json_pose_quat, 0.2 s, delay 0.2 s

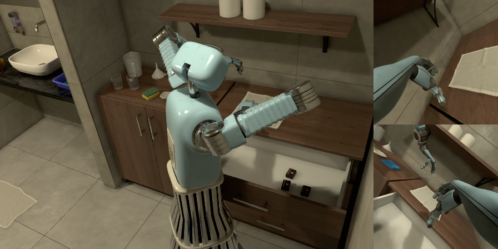R 306 161 322, 10 18 -98, 49 85 21, 79, tips 16 41 127, 25 137 128, 7 137 127, -12 138 123, -27 141 106. L 407 584 320, 13 0 -99, -99 0 -13, 90, tips 16 -36 127, 25 -142 127, 7 -143 127, -11 -143 122, -28 -146 106. Camera -218 -1079 1314, 16 79 -60, 96 -27 -11
{"right": {"position": [0.306, 0.161, 0.322], "rotation": [0.026, 0.257, 0.961, 0.102], "gripper": 0.079, "thumb": [0.016, 0.041, 0.127], "index": [0.025, 0.137, 0.128], "middle": [0.007, 0.137, 0.127], "ring": [-0.012, 0.138, 0.123], "little": [-0.027, 0.141, 0.106]}, "left": {"position": [0.407, 0.584, 0.320], "rotation": [0.047, -0.706, 0.706, -0.046], "gripper": 0.090, "thumb": [0.016, -0.036, 0.127], "index": [0.025, -0.142, 0.127], "middle": [0.007, -0.143, 0.127], "ring": [-0.011, -0.143, 0.122], "little": [-0.028, -0.146, 0.106]}}

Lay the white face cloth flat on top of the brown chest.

{"done": true}
